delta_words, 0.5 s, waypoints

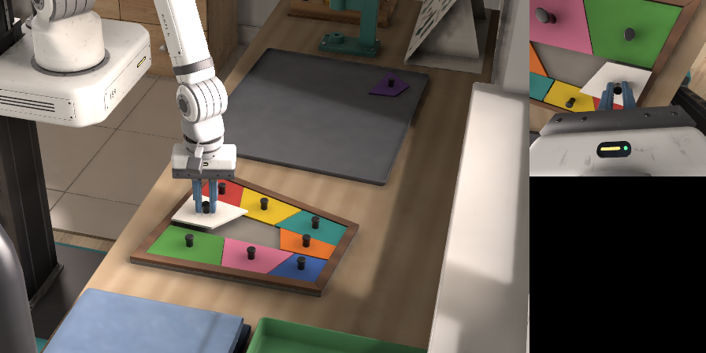R -95 940 1293, 1 100 0, -100 1 2, 14. Base. Camera 984, 1 56 83, 100 -1 0

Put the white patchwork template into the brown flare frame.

R down 5 tipaway 0 close 14
